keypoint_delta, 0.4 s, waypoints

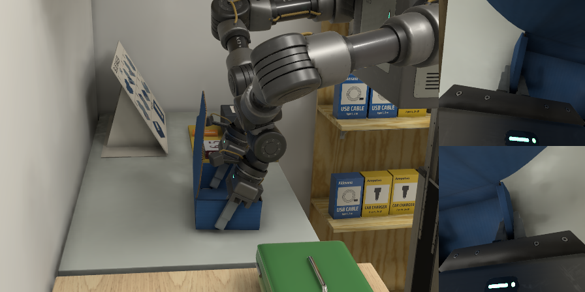R -5 610 1457, -42 91 -2, -6 -1 100, 9. L 10 614 1238, -45 89 -3, -6 0 100, 9. Camera 1515, 0 33 94, 100 -1 0

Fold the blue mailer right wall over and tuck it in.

R509516500483490502483490493 L499503501500500490499500508
